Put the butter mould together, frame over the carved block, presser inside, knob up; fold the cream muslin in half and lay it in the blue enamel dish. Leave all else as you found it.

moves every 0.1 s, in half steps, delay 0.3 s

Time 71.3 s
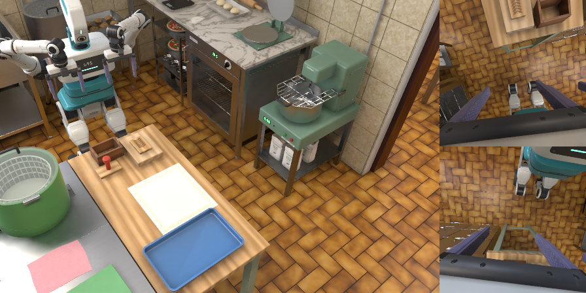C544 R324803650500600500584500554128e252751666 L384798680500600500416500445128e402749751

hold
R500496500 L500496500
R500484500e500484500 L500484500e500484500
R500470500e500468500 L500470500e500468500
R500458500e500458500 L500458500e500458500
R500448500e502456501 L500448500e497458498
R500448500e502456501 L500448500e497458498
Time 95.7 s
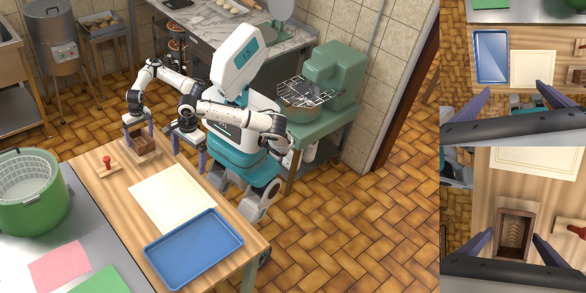C544 R414836607500600500421500438112e426779680 L482770506500600500427500568128e555721505

R439488435
R433500429499500502486e472454431
R433502429499500502479e476458429
R432500430
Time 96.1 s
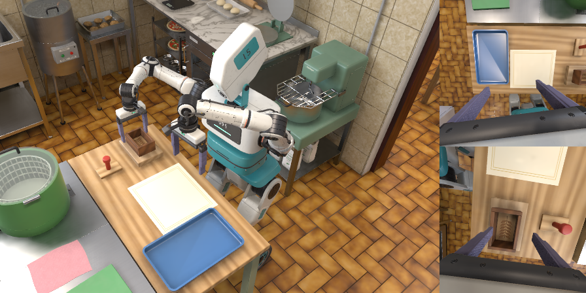C544 R408825600500600500421500438109e421772673 L482770506500600500427500568128e555721505

R432502430499500502494
R433502429
R438504434
R454514453
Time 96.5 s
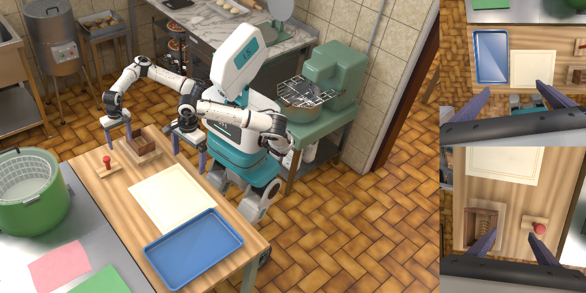C544 R394825585501600501421501438088e415763656 L482770506500600500427500568128e555721505

R473524474
R487520490
R495508497499500502497
hold
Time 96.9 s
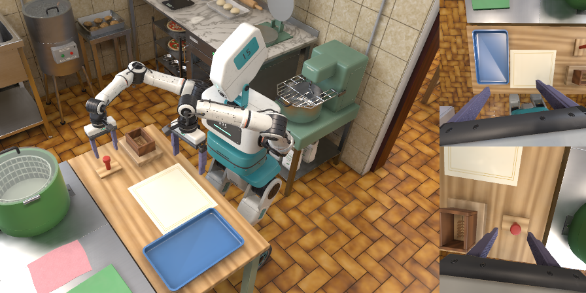C544 R382826572501600501421501438082e412761640 L482770506500600500427500568128e555721505

hold
R500500500500500500497
hold
hold
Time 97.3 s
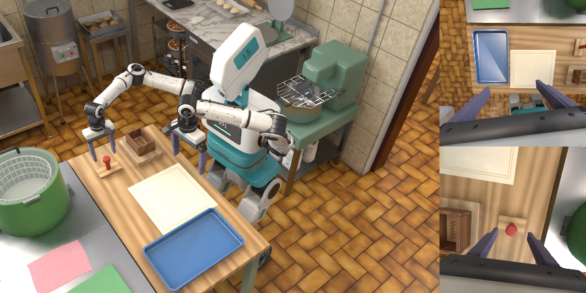C544 R380829570500600500421500438082e412762638 L482770506500600500427500568128e555721505

R504518505
R506538509
R505544508
R501538503
R500522500
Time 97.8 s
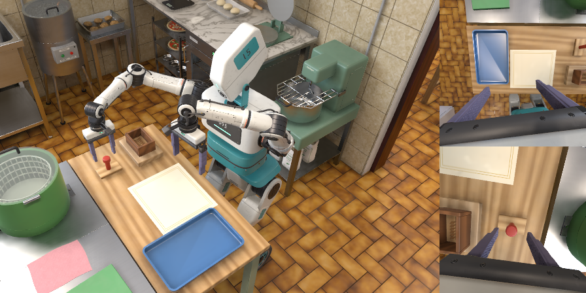C544 R380830571500600500421500438079e412763639 L482770506500600500427500568128e555721505

hold
hold
R500500500500500500460
R500500500500500500460
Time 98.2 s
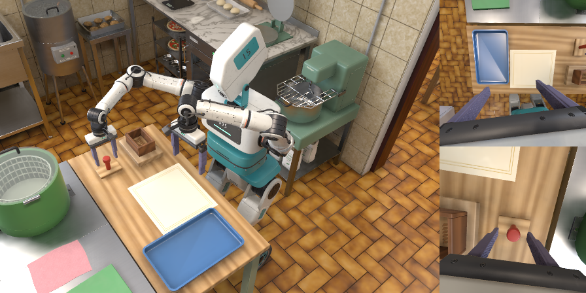C544 R381838572500600500421500438079e411766640 L482770506500600500427500568128e555721505

R500500500500500500460
hold
R500500500500500500460
R500500500500500500460
hold
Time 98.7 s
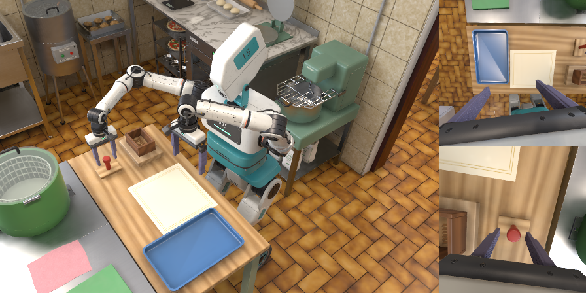C544 R381838572500600500421500438060e411766640 L482770506500600500427500568128e555721505

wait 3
R500478500500506500500
R500456500500510500500e506476499
R501442498500520500500
R500438500500530500500
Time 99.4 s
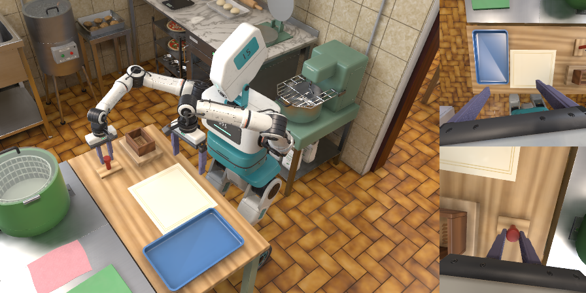C544 R381838572500600500421500438035e411766640 L482770506500600500427500568128e555721505

R500436500500536500500
R500436500500536500500
R504438505500536500500
R508444510500536500500
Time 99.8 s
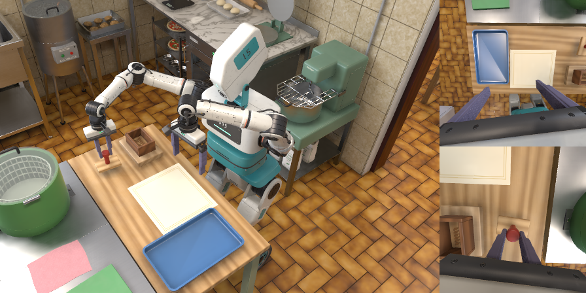C544 R381827572500600500413500451035e412761640 L482770506500600500427500568128e555721505

R514460516500536500500
R521476522500536500500
R529490529500536500500
R534496537500536500500
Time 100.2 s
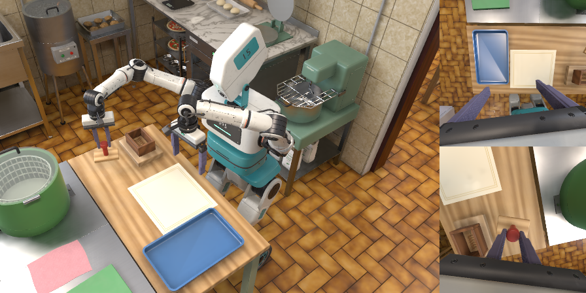C544 R382814573500600500403500476035e414756640 L482770506500600500427500568128e555721505

R537500539501536498500
R539500540501534498500e510504546
R539500540501534498500e513504548
R539498540501536498500
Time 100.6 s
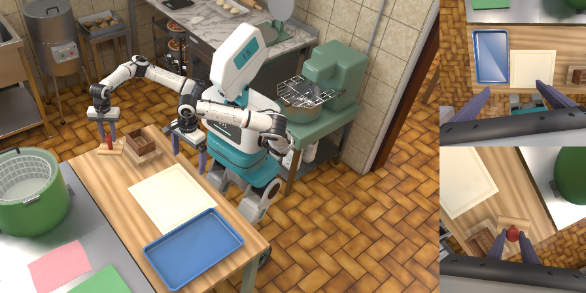C544 R388811579499600500400499504035e415756648 L482770506500600500427500568128e555721505

R538498542501536498500
R538498542500536500500
R539500540500536500500
R539500540501536498500
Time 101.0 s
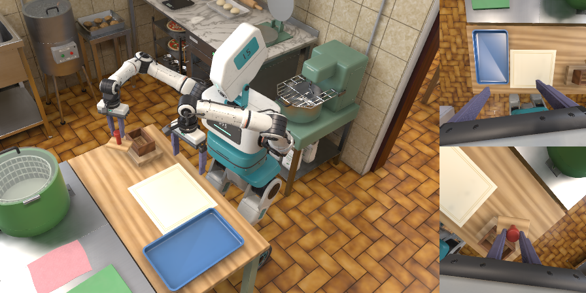C544 R396811587500600500405500530035e418758658 L482770506500600500427500568128e555721505

R537500539501536498500
R536500541501536498500
R538500542500536500500
R535500538500534500500
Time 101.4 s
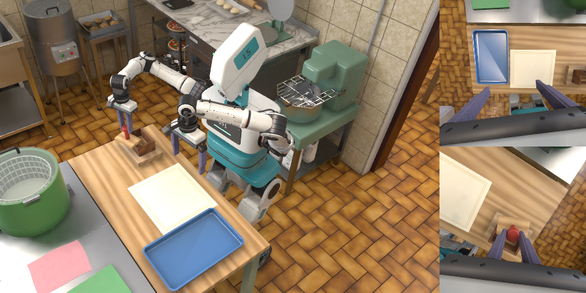C544 R405810596500600500416500555035e420763667 L482770506500600500427500568128e555721505

R525504527501524498500
R516510517501514498500
R507508507
R503502502500502500500
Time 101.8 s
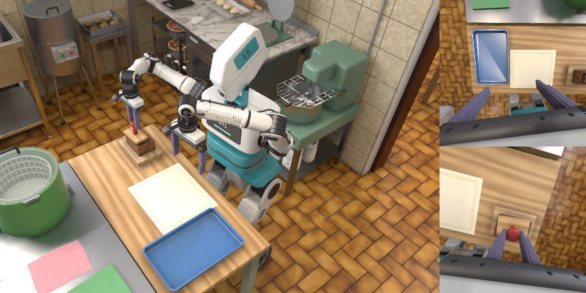C544 R413811605499600500434500575035e423769675 L482770506500600500427500568128e555721505

hold
hold
R502514501
R503528502500498500500
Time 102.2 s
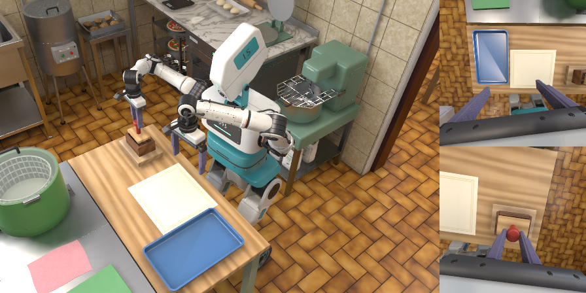C544 R415812607500600500439500579035e424772677 L482770506500600500427500568128e555721505

R502532501
R500532500
R500536500
R500540500
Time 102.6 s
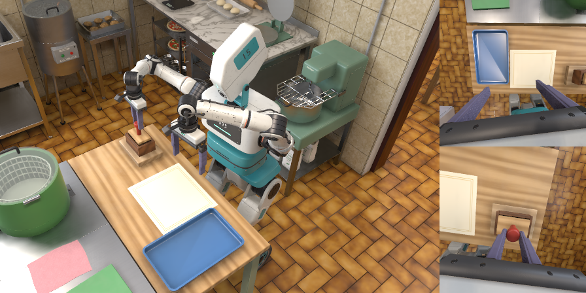C544 R415815608500600500438500579035e425773678 L482770506500600500427500568128e555721505

R500538500
R500532500
R500518500
hold
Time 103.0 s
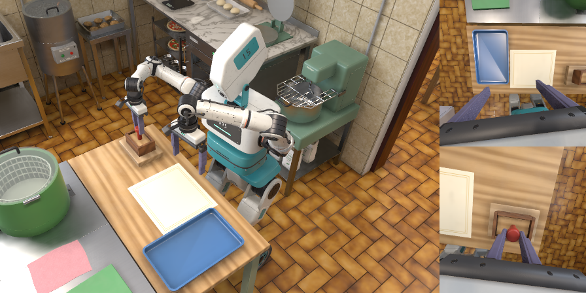C544 R415823608500600500438500579035e425776679 L482770506500600500427500568128e555721505

R500502500
hold
R500502500500500500523
hold
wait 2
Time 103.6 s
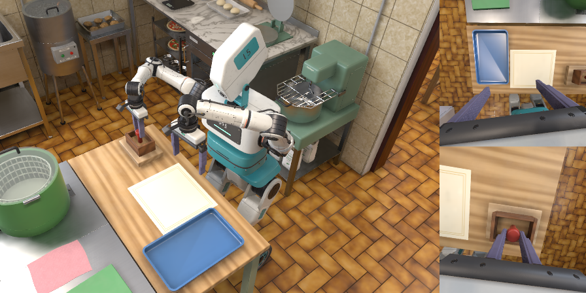C544 R415827608500600500438500579035e426777680 L482770506500600500427500568128e555721505

hold
R500500500
R500496500 L502500501500500500494
R500474500500502500500 L507500504500494500500
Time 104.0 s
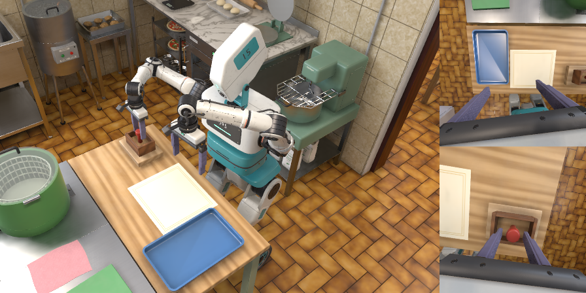C544 R415827608500600500438500579058e426778680 L482770506500600500427500568128e555721505

R502450497500504500500 L516504512500488500482
R511446478500508500500 L528514519500482500500
R522458457500510500500e483446463 L535526524500478500487
R533488435501510498500e479436450 L538540523500474500500e540502485
R540514419500510500500 L538550526500474500488e538510476
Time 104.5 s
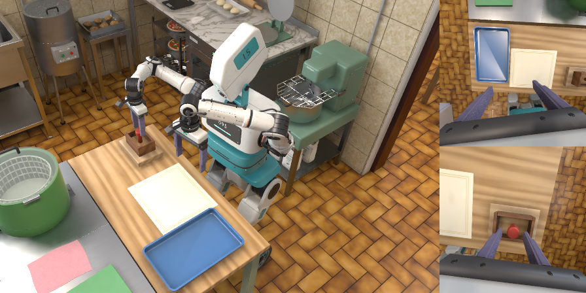C544 R416820607500600500440500580058e425776679 L484770508500600500423500564110e557720505

R543530414500510500500 L538560526501474498500e533520469
R542532416498512499493 L538566526501474498490e529520471
R540536424498512499500 L535578524500476500500e527514479
R534538434498508499486 L530588521500478500494e521510485
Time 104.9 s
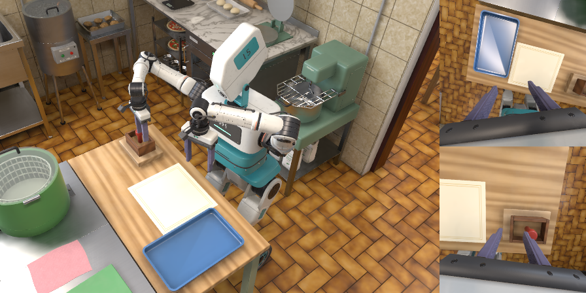C544 R423819592500600501446499584058e421763668 L492780513500600499412500548085e565720502

R527538448498506499500 L525592517503482499500e510512487
R521538459498506499492 L519594514502486501495
R517536464497506501500 L518596513500488500500
R516536466497506501492 L518596513500488500494
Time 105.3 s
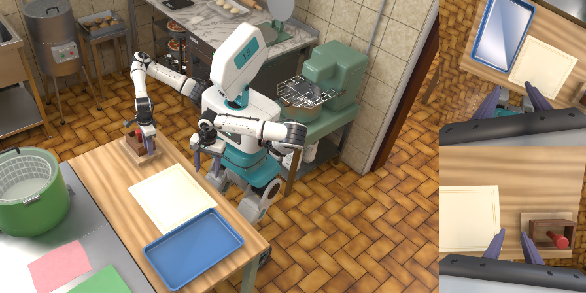C544 R431827576500600501453499588044e417754651 L499798518500600499405500532069e571723498

R515536467498506499500 L516596512500488500500e480510490
R515536467500504500492 L517596510500490500495e473510495
R515534467500504500500 L517596510500490500500e466512494
R514532469498506499496 L517590510500488500497e463522487
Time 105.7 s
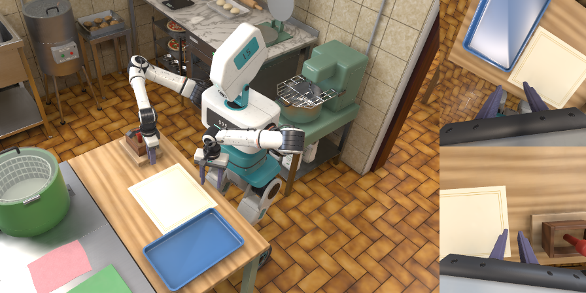C544 R435835569500600500457500590028e415753641 L503819521500600500403500522058e570727494

R512526477 L513572510502490501500e467524485
R509520485500502500500 L509550508502494501500e480524483
R505510491 L505526503e488516488
Le498508496
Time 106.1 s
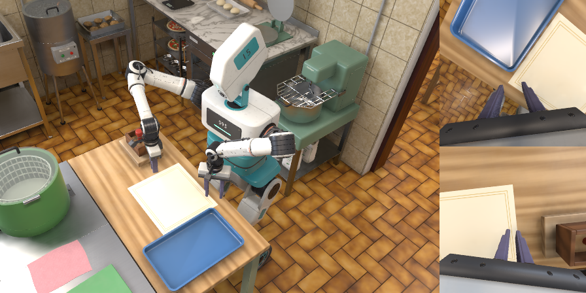C544 R438842562501600500460500592016e414754631 L507839523501600500401501514050e562730493

hold
hold
hold
L500500500
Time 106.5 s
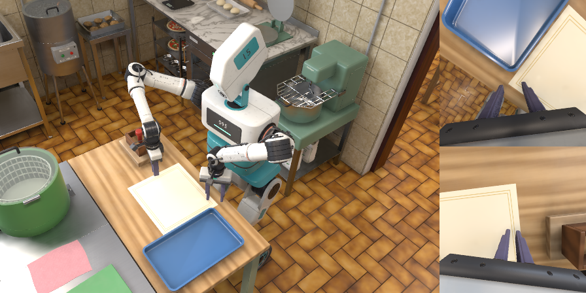C544 R439844560500600501461500592016e414754627 L508844524500600500401500513050e559733490

R500514500
R500536500
R500548500
R499542497
R498526503
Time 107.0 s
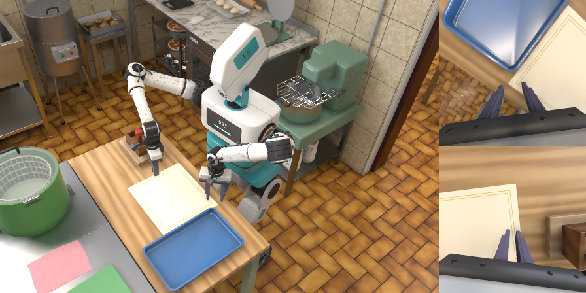C544 R439845560500600500461500592016e414755627 L508844524500600500401500513050e559733490

R494512510
R489504514
R488504516
R488504516
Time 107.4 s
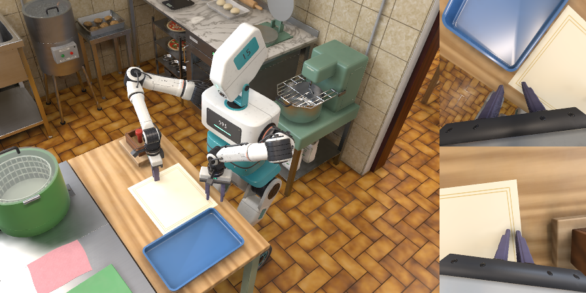C544 R439853560500600500461500592016e413759625 L508844524500600500401500513050e559733490

R488504516
R492490514
R495466509e506480518
R503450483500504500500
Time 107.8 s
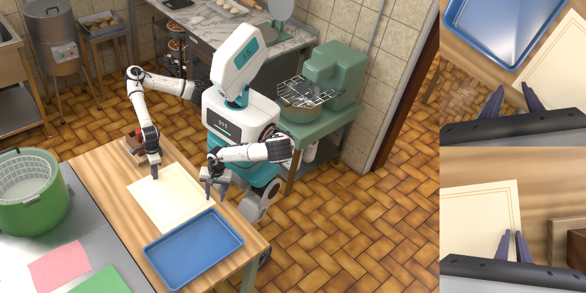C544 R436853563500600500461500592015e413759629 L508844524500600500401500513050e559733490

R513452452500510500500 L499500502
R520466425500514500500 L495500504
R522482410500518500500 L494500506
R522490406500520500500 L495500504
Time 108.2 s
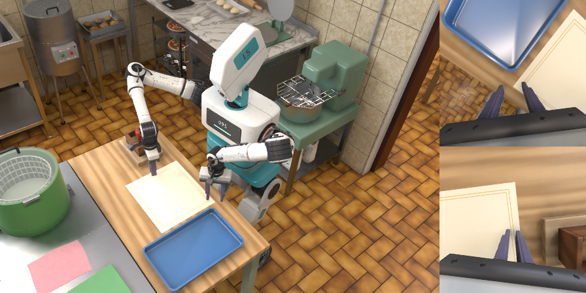C544 R435847563500600500462500593016e414756631 L508844524500600500401500513050e559734490

R524492404500518500500 L495500504
R524494404500518500505 L496500507
R524496404497520501500 L496500507
R524500404497520501512 L496500507
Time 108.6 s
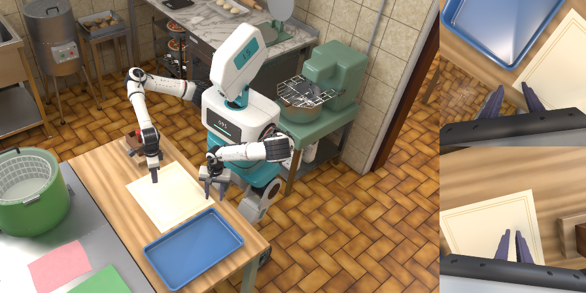C544 R440842545500600501474500597016e417753613 L507844525500600500401500513050e558733491

R522502403497518501500 L494500506
R522504403497518501509 L495500504
R524508404499518502500 L497500505
R522510406499520502509 L497500505
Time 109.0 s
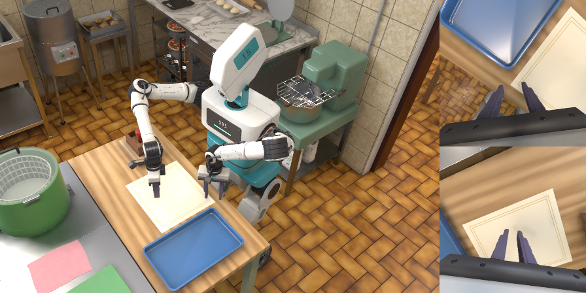C544 R445841524500600501488499599028e425755594 L506844526500600500401500513050e556733491

R521508405497520501500 L497502505
R516506416497516501504 L497502505
R513506437497512501500 L497500505
R507504462
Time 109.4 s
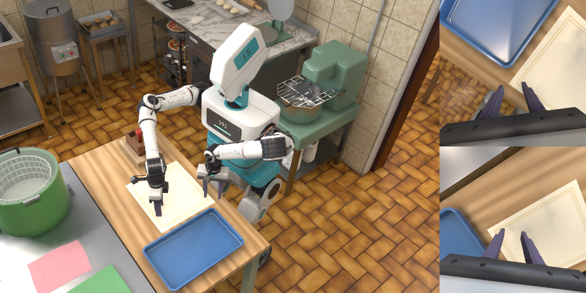C544 R450843503500600501503499600046e438761575 L505844527500600500401500513050e555733492

R500502484499502502500
R498500496
hold
hold
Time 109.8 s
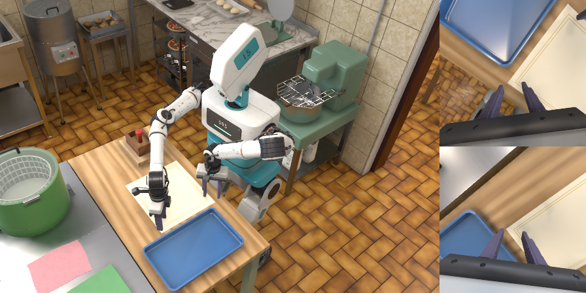C544 R454844489501600500512500599050e452769564 L504844528500600500401500513050e554733492

hold
R504524498 L501524498
R505546496 L503546495
R505550496 L501548494
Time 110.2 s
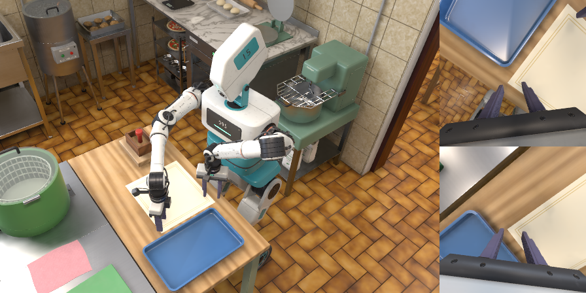C544 R453844489500600500512500599050e452770564 L504844528500600500401500513050e554733492

R501536498 L501536498e479520492
R500518500 L500518500e488514493
R500506500 L500506500e498506496
Le498504499
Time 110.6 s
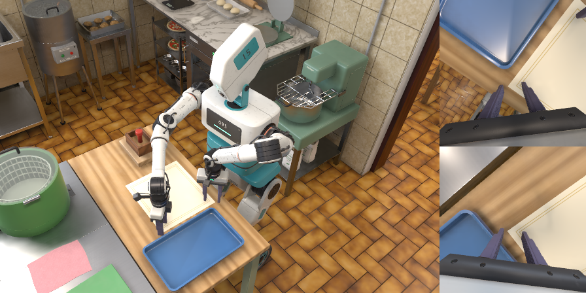C544 R454851488500600500512500599050e453774563 L505851528500600500401500513050e550736491

R501504498500500500496 L501504498498500499496
hold
hold
hold
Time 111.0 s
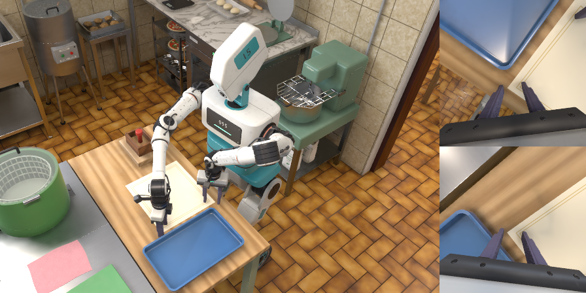C544 R454853488500600500512500599049e453775562 L505853528499600500401499513050e549738490

hold
hold
R501504498498500499495 L501504498501500498495
R503504499 L499504497
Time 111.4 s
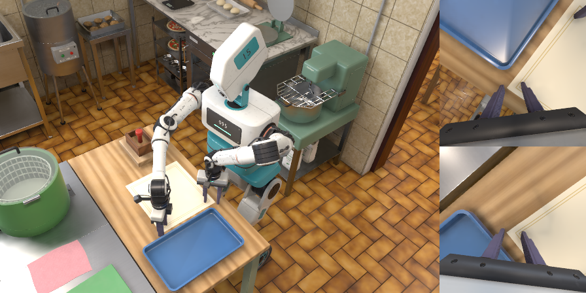C544 R454853488500600500512500599046e454775562 L504853528499600499401499513046e549738491

R504504500500500500495 L498504496499498497495
R505504503500500500500 L498504496
R503504502498500499493 L498504496501500498494
R503504502
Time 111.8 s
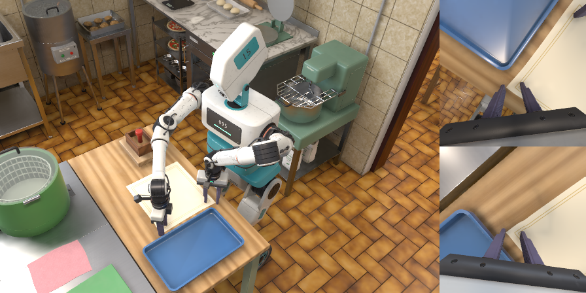C544 R455853489500600500512500599036e453775563 L504853527499600500401499513037e549738490

R503504499500500500497 L499504494498500499496
R504504500 L499504494498500499500
R504504500500500500494 L499504494499500497495
R503504502
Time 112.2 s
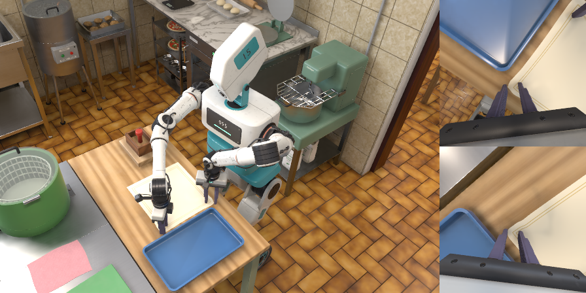C544 R455853489500600500512500599027e452774563 L503853527499600500401499512026e549738490

R502504501500500500496 L498504496500500500496
R503504502
R504504500500500500495 L498504496501500498495
R503504502 L498504496
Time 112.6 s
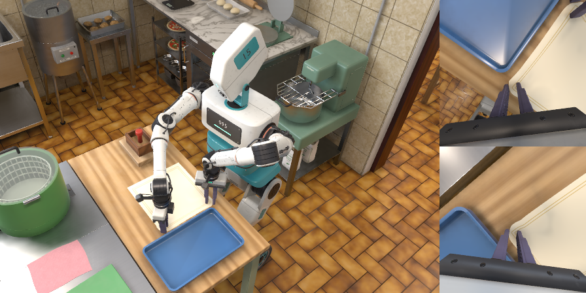C544 R456853490500600500512500599017e452773563 L503853526500600500401500513018e549738490

R503504502498500499497 L499504494498500499497
R503504502
R503504502500500500497 L498504496498500499497
R503504502
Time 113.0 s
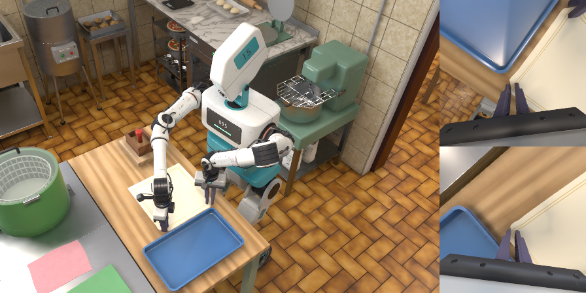C544 R457853490500600500512500599009e451773564 L502853526500600500401500513009e549739490

R503504502 L498504496
R503504502500500500495 L496504495
L496506495
R503504502 L496506495
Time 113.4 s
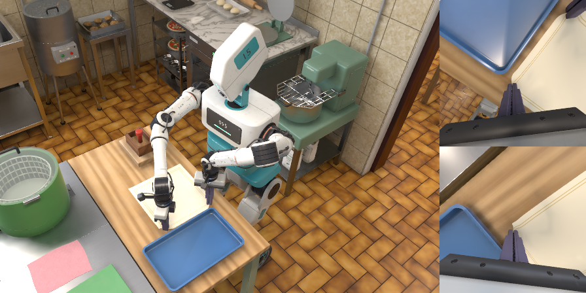C544 R457853491500600500512500599002e451772564 L502853526500600499401500513001e548739490

R503504502501500498500 L496504495
hold
hold
hold
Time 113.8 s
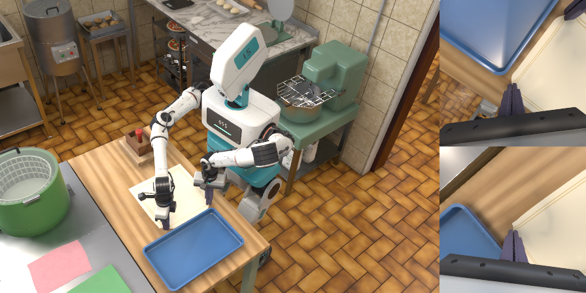C544 R458853491500600500512500599002e450772564 L501853525500600500401500513001e548739490

R495488511500492500500 L491490506502506501500
R489474522500484500500 L482474515502516501500
R482460526500478500500 L476460523502522501500
R482454529501476498500e474460527 L475454525502524501500
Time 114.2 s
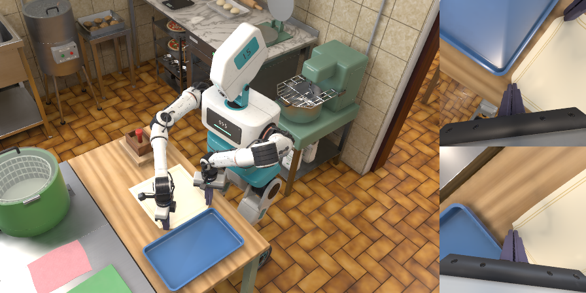C544 R458853491500600500511500599001e450772564 L501853525500600500401500513000e548739490

R484460526501480498500e478466524 L480460521502520501500
R489472519500486500500 L485472517502514501500
R494486510500492500500 L492486509502508501500
hold
